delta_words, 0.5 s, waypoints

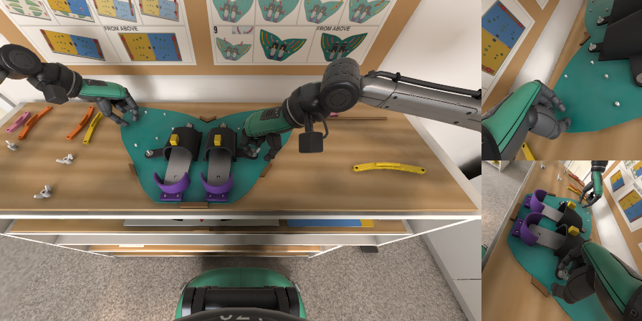R 41 342 258, 1 100 0, -94 1 35, 16, tips 15 23 124, 16 65 124, 6 43 74, -10 40 66, -21 39 59. L -329 357 395, -1 100 0, -71 0 -71, 4, tips 16 -33 123, 16 -61 124, 7 -43 72, -10 -41 64, -22 -40 58. Base. Head 0 43. Camera 387, 0 82 57, 100 0 0

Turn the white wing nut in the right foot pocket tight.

R right 15 away 23 tipaway 0 open 5t500500500i499510501m500500500r500500500l500500500 L left 1 down 4 tipaway 0 open 3t499502500i500499501m500500499r500500500l500501500 B500500500 E500499
